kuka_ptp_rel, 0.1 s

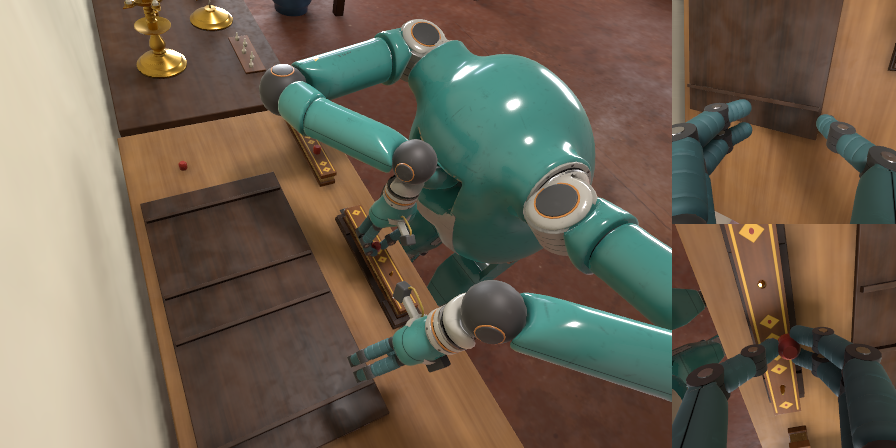R joints 112 22 -69 118 -93 98 -54, 297 76 91, 7 0 -100, 99 -11 7, 8, tips 0 -11 143, 12 13 145, -12 13 145. L joints 76 113 -45 134 -78 57 -129, 428 296 149, 35 -22 -91, -94 -8 -34, 58, tips 0 38 145, 12 -37 146, -12 -37 146. Torso joints 399. Base. Camera 644 445 793, -33 -51 -80, -91 41 11

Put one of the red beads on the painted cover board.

R: PTP_REL {A1 0.57, A2 -1.51, A3 -0.26, A4 -1.08, A5 0.00, A6 0.01, A7 -1.13}
R: GRIP(0.0)
L: GRIP(58.7)
